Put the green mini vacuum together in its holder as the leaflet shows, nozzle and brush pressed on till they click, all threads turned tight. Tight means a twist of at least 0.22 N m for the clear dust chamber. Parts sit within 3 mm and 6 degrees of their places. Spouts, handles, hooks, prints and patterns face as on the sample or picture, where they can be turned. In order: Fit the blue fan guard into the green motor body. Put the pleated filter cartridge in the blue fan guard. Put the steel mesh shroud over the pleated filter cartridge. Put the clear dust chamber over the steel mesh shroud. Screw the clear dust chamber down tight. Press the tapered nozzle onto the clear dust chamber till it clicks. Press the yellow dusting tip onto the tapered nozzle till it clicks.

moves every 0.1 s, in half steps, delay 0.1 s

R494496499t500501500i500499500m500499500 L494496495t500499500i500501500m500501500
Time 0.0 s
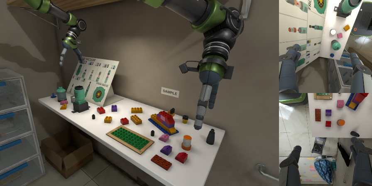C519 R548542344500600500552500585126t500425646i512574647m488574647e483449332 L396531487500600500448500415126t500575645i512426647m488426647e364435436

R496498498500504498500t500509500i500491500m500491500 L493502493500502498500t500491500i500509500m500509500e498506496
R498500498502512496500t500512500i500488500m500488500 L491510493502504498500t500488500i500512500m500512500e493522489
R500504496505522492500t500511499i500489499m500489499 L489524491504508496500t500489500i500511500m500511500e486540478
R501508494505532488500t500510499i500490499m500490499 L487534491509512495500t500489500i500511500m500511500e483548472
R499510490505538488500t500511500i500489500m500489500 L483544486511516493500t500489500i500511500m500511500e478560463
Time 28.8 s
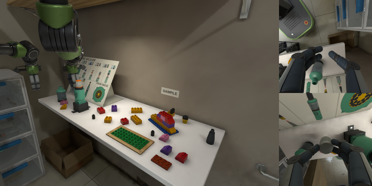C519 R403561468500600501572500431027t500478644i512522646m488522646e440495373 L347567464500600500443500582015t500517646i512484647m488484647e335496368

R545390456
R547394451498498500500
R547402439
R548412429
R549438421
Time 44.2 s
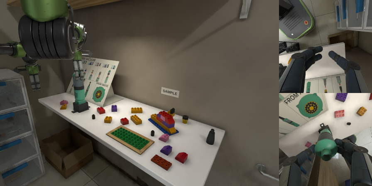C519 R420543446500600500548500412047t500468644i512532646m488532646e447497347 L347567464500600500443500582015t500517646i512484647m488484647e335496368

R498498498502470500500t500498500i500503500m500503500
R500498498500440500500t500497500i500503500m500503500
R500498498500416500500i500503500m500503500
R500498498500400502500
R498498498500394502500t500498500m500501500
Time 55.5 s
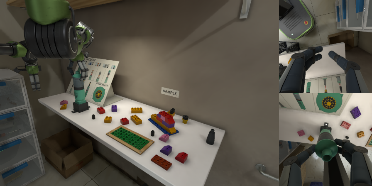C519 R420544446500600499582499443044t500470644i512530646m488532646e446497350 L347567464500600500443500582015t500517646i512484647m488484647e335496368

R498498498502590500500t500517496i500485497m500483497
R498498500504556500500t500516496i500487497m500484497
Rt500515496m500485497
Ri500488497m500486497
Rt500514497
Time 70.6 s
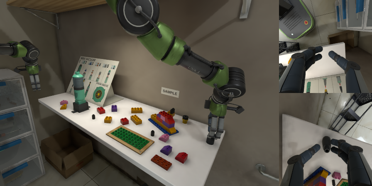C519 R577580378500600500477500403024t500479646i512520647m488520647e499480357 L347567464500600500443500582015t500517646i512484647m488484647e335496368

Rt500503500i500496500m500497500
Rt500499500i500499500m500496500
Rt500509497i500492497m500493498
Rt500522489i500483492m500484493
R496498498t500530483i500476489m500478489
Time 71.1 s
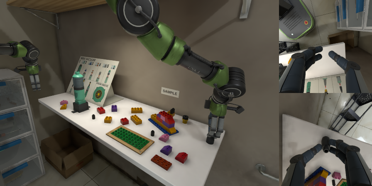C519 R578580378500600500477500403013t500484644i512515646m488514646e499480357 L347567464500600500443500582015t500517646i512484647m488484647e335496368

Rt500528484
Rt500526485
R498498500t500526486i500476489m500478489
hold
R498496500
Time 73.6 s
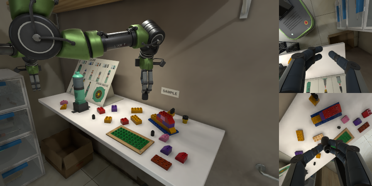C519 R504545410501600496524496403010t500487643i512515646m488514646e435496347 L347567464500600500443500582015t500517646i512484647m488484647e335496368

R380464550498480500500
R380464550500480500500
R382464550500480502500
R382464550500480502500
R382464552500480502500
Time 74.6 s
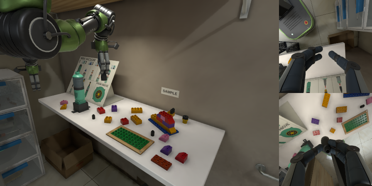C519 R453530432505600494551493415010t500487643i512515646m488514646e443496339 L347567464500600500443500582015t500517646i512484647m488484647e335496368

R380464554500480502500
R380466552500480500500
R384470550498480500500
R393476545500482500500
R418494534500486502500
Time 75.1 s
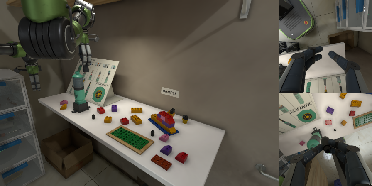C519 R428523443506600494564492423010t500487643i512515646m488514646e445497354 L347567464500600500443500582015t500517646i512484647m488484647e335496368

R448510521
R475514509500496502500t500524488i500476488m500477488
R490510503
hold
hold
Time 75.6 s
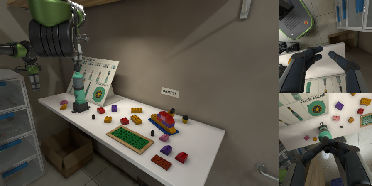C519 R418524447506600494568492427011t500486643i512515646m488513646e444497358 L347567464500600500443500582015t500517646i512484647m488484647e335496368

R500500498
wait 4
R502500496
hold
hold
hold
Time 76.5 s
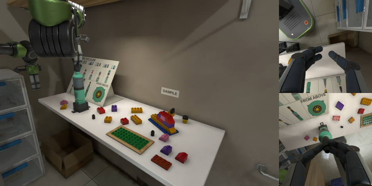C519 R419524447505600494568492427011t500486643i512515646m488513646e445497358 L347567464500600500443500582015t500517646i512484647m488484647e335496368

R502500498
R502502496
R505504494498500502500
R503506494
R502510496
R500512496
R500512498
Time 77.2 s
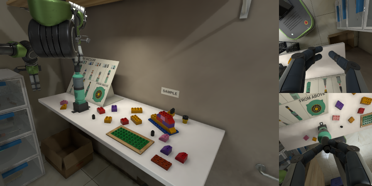C519 R419526446505600493568492427011t500486643i512515646m488513646e445497357 L347567464500600500443500582015t500517646i512484647m488484647e335496368

R500512498
R500514498
R500516496
R500518496
R500518496
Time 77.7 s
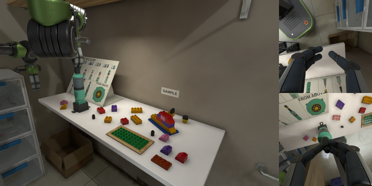C519 R419527446504600493568492427011t500486643i512515646m488513645e445497357 L347567464500600500443500582015t500517646i512484647m488484647e335496368

R502520498
R502524498
R502528498t500527485i500477490m500479490
R502530496
R502526496
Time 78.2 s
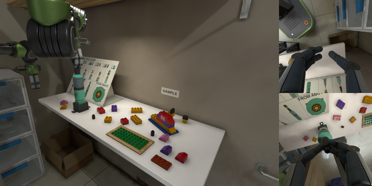C519 R419529446504600493568492427011t500487643i512515646m488514645e445497356 L347567464500600500443500582015t500517646i512484647m488484647e335496368

hold
hold
hold
R504512496
R504500496
R502496496
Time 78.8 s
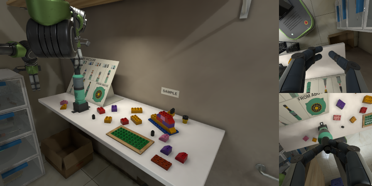C519 R419529446505600493568492427011t500487642i512515646m488515645e445497357 L347567464500600500443500582015t500517646i512484647m488484647e335496368

R502496498
hold
R500496496
hold
hold
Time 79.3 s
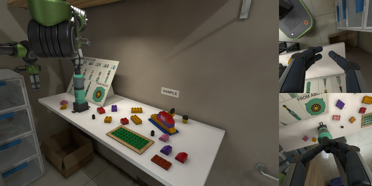C519 R419529446505600493568491427010t500487642i512515646m488515645e445497356 L347567464500600500443500582015t500517646i512484647m488484647e335496368

hold
R500500500
R500502500t500520490i500482492m500483493
R500502498t500507497i500493498m500494498
Rt500499500i500501500m500501500
Rt500498500i500502500m500502500
Rt500498500i500503500m500503500
Rt500497500i500504500m500504500
Rt500492501i500507500m500507500
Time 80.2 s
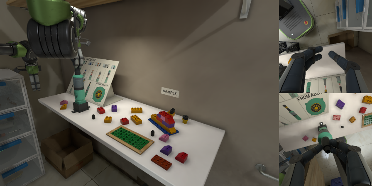C519 R419529446505600493568492427017t500484643i512519646m488517646e445497356 L347567464500600500443500582015t500517646i512484647m488484647e335496368

Rt500491502m500507501
Ri500503500m500504501
hold
Rt500499501
hold
hold
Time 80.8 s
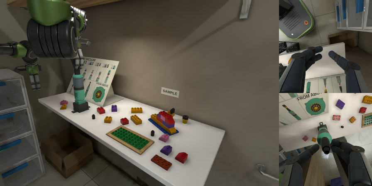C519 R419529446505600493568492427032t500475646i512524646m488524647e445497356 L347567464500600500443500582015t500517646i512484647m488484647e335496368

R500498498
R500494498t500496500i500505500m500505500
R500480498
R504464498500502500500t500496500m500504500
R526452497502506498500
R555454494504512496500
R588480489506516497500
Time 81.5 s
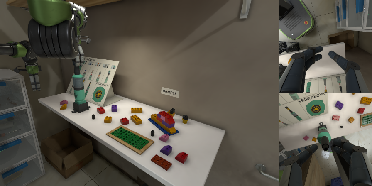C519 R422523446505600494566492425041t500470646i512529646m488529647e445497357 L347567464500600500443500582015t500517646i512484647m488484647e335496368

R612508488507518495500
R624530487507516495500
R628540489505516492500
R626544489505516492500
R626546489507518493500
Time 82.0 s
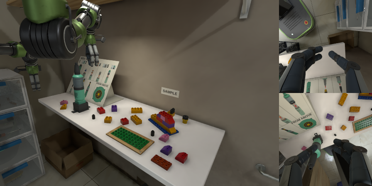C519 R446526444507600497556493418042t500470646i512529646m488529647e445497350 L347567464500600500443500582015t500517646i512484647m488484647e335496368

R626546487507518493500
R626546485507518493500
R624544483505518492500
R625544481505518492500
R625544479505518492500
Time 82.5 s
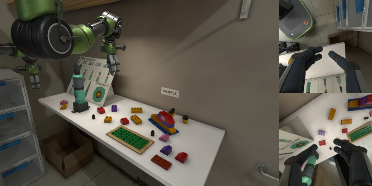C519 R473536442511599500545495411042t500470646i512529646m488529647e443497348 L347567464500600500443500582015t500517646i512484647m488484647e335496368

R625544477505516490500
R624544473505516490500
R622544471505516490500
R622544469505518492500
R620544467505518492500
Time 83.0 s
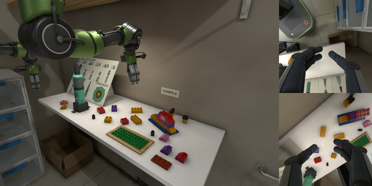C519 R500546437516599502533496406042t500470646i512529646m488529647e444497352 L347567464500600500443500582015t500517646i512484647m488484647e335496368

R620546465505518492500
R621544463505518490500
R619544458503518490500
R619544458503518490500
R617544456503516490500
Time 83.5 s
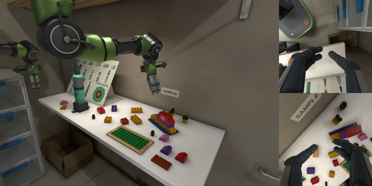C519 R526556430522598503520498402042t500470646i512529646m488529647e451497358 L347567464500600500443500582015t500517646i512484647m488484647e335496368

R617544456503516490500
R617544456503518492500
R615544458503518492500
R605550461503516492500
R590554465501514492500
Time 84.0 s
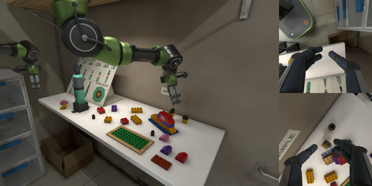C519 R552566421527596502507500400042t500470646i512529646m488529647e464495363 L347567464500600500443500582015t500517646i512484647m488484647e335496368

R559550476501510494500
R532540487
R511526493500504496500
hold
R498504498
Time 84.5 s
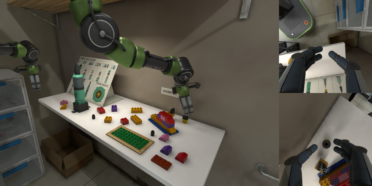C519 R563575417530595500501500400042t500470646i512529646m488529647e471493366 L347567464500600500443500582015t500517646i512484647m488484647e335496368

R498500500
hold
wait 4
R496498500
hold
R496498500
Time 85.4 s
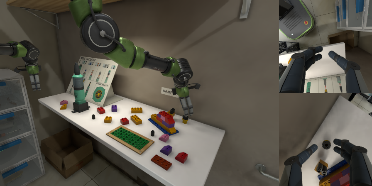C519 R562576417531595500501500400042t500470646i512529646m488529647e471493366 L347567464500600500443500582015t500517646i512484647m488484647e335496368

hold
hold
R496514498t500502499i500499500m500498499
R496532498t500508498i500495499m500494499
R496544500t500502500i500499500m500499500
R498544500t500510498i500492499m500492499
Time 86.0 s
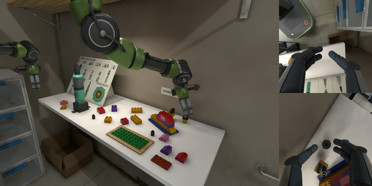C519 R562579417531595500501500400035t500474644i512527646m488526646e473492366 L347567464500600500443500582015t500517646i512484647m488484647e335496368

R498530500t500499501i500499501m500500501
Rt500505499i500496499m500496499
R498502498t500496502i500502501m500502501
Rt500502501i500497501m500497501
Rt500503501i500491501m500492501
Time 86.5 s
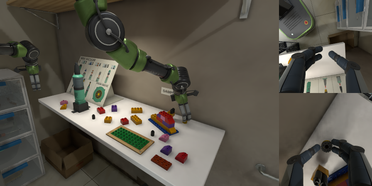C519 R562584417531595500501500400030t500477645i512524646m488523646e475491367 L347567464500600500443500582015t500517646i512484647m488484647e335496368

Rt500505500i500494500m500495500
Rt500505500i500494500m500494500
Rt500506498i500496498m500495498
Rt500518492i500486494m500486494
R498500498t500528485i500478490m500478490
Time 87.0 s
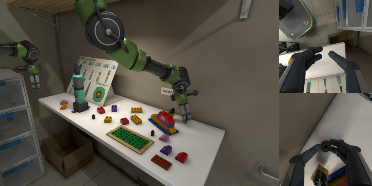C519 R562584417531595500501500400020t500480646i512518647m488518647e475491367 L347567464500600500443500582015t500517646i512484647m488484647e335496368

hold
Rt500527486i500476490m500477490
Rt500527486i500475489m500476489
R500496500
R498484500500498500500
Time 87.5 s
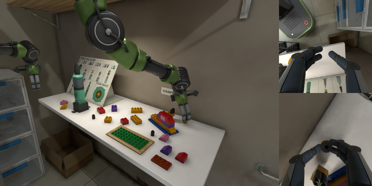C519 R562584417531595500501500400018t500483644i512518646m488517646e475491367 L347567464500600500443500582015t500517646i512484647m488484647e335496368

R498462500500496500500
R492430501500492500500
R481402504498490500500
R461388512498486502500
R438390520498484502500
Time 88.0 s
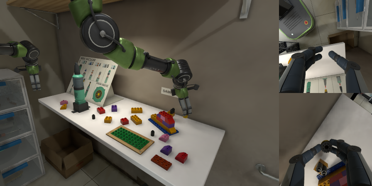C519 R560572418531595501505500400017t500483644i512518646m488517646e468494364 L347567464500600500443500582015t500517646i512484647m488484647e335496368

R413406527498484502500
R394424535498484502500
R383440540498484502500
R377448541500484502500i500474488
R375452541500484502500
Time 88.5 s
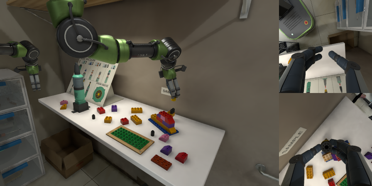C519 R540554425530595503517498402017t500483644i512518646m488517646e453497359 L347567464500600500443500582015t500517646i512484647m488484647e335496368

R375454541500484502500
R375456539498484502500
R373456537498484502500
R374456535498484500500
R372456533500484500500
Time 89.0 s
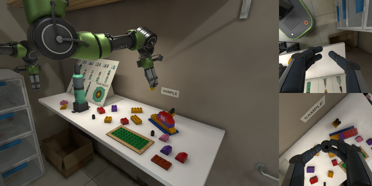C519 R514545434529596506529497404017t500483644i512518646m488517646e442497351 L347567464500600500443500582015t500517646i512484647m488484647e335496368

R372456531500484502500
R370456526500482502500
R371454524498482502500
R371454522498484502500
R371454518498484502500
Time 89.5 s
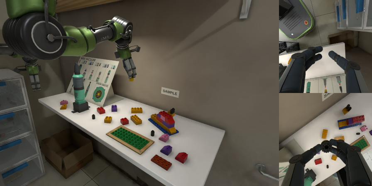C519 R486535440528596508541496409017t500483644i512518646m488517646e440496343 L347567464500600500443500582015t500517646i512484647m488484647e335496368

R370456514500484502500
R370456512500484502500
R368456510498484502500
R368456508498484502500
R368454508498484502500
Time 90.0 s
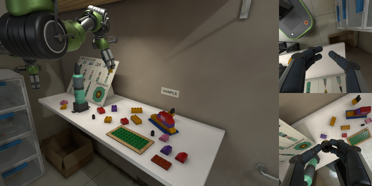C519 R458526444527596510551494414017t500483644i512518646m488517646e445496341 L347567464500600500443500582015t500517646i512484647m488484647e335496368

R370456508498484502500
R370454508498484502500
R373458507498484502500
R381464505500484502500
R405480504500488502500
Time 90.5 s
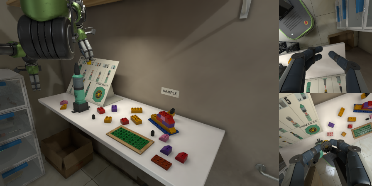C519 R430517446525596511561493421017t500483644i512518646m488517646e446497350 L347567464500600500443500582015t500517646i512484647m488484647e335496368

R436496501
R466502500
R484502498
hold
R498500498
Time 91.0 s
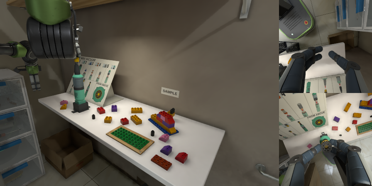C519 R419516446524596512564494423017t500483644i512518646m488517646e446497353 L347567464500600500443500582015t500517646i512484647m488484647e335496368

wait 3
Rt500526487i500473487
hold
R502500496
hold
hold
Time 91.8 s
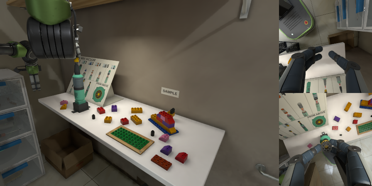C519 R419516446524596512564494423017t500483644i512518646m488517646e446497353 L347567464500600500443500582015t500517646i512484647m488484647e335496368

hold
R500500496
R499502494504498496500
R499502492509498495500
R499504492511498493500
R499504492511498493500
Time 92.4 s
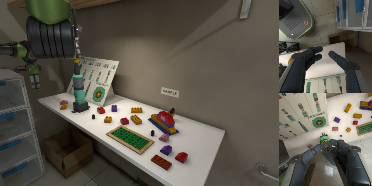C519 R419516446526595516565495424017t500483644i512518646m488517646e447497351 L347567464500600500443500582015t500517646i512484647m488484647e335496368

R501508494509500495500
R500510496
R500514496
R500518496
R500522496
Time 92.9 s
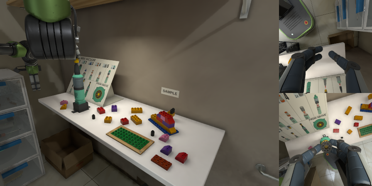C519 R418517445528594520564497424017t500483644i512518646m488517646e448497348 L347567464500600500443500582015t500517646i512484647m488484647e335496368

R502526496
R502530496t500528485i500476490
R502532498
R502536498
R502540496
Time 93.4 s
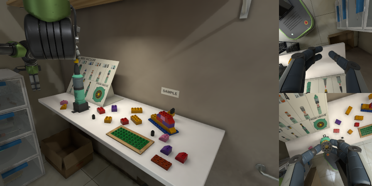C519 R418519445528594520564497424017t500484643i512519646m488518646e448497348 L347567464500600500443500582015t500517646i512484647m488484647e335496368

R502530500
R502526496
hold
R504526496
hold
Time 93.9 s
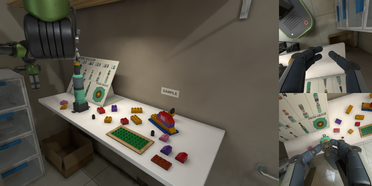C519 R418520445528594520564497424017t500484643i512519646m488518645e448497347 L347567464500600500443500582015t500517646i512484647m488484647e335496368

hold
R504512496
R504500496
R504496498
R502496498
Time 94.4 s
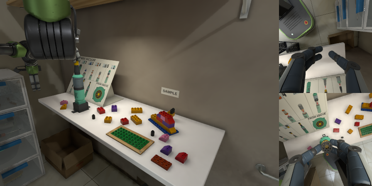C519 R419520445529594519564496424017t500484643i512519646m488517645e448497348 L347567464500600500443500582015t500517646i512484647m488484647e335496368

R500496498
hold
hold
R500500498
R500502498t500520491i500480492m500481493
Rt500507497i500493498m500493498
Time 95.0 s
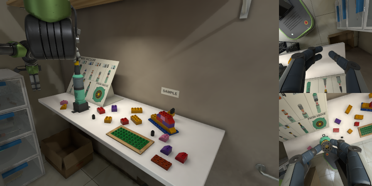C519 R419520445528594519564496424018t500484643i512519647m488518646e448497348 L347567464500600500443500582015t500517646i512484647m488484647e335496368

Rt500499500i500501500m500501500
Rt500498500i500502500m500502500
Rt500498500i500503500m500503500
Rt500497500i500504500m500504500
Rt500492501i500506499m500507500
Rt500492502i500505500
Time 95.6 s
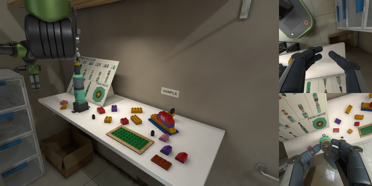C519 R419520445528594519564496424027t500479643i512523647m488522646e448497347 L347567464500600500443500582015t500517646i512484647m488484647e335496368

Ri500503500m500504501
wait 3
R500498498
hold
R500494498t500495500i500504500m500504500
R502482498498500502500t500487500i500513500m500513500
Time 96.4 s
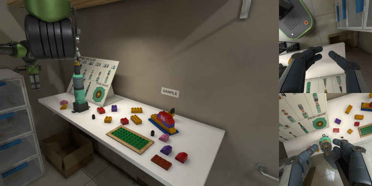C519 R419520445528594519564496424040t500471645i512528647m488528647e448497348 L347567464500600500443500582015t500517646i512484647m488484647e335496368

R507464493495500508500t500480500i500520500m500520500
R525450476490500515500
R549448455486500521500t500491500
R574464431483500526500
R589482419481500528500
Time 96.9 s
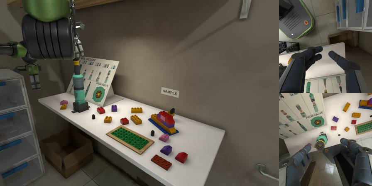C519 R425511439517598512565498424078t500452645i512547647m488547647e448497345 L347567464500600500443500582015t500517646i512484647m488484647e335496368

R589498415481500528500
R583504420481502524500
R563506438486502519500
R543504456
R523502476495500506500
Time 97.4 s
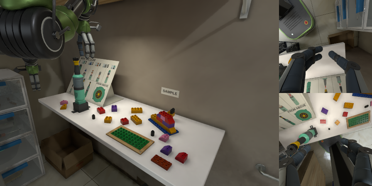C519 R441512424500600501564501424079t500452645i512547647m488547647e443495334 L347567464500600500443500582015t500517646i512484647m488484647e335496368

hold
hold
hold
R500500498
hold
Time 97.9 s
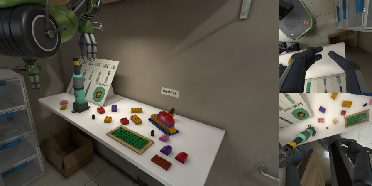C519 R442512423500600500565500424079t500452645i512547647m488547647e442495333 L347567464500600500443500582015t500517646i512484647m488484647e335496368

hold
hold
hold
hold
hold
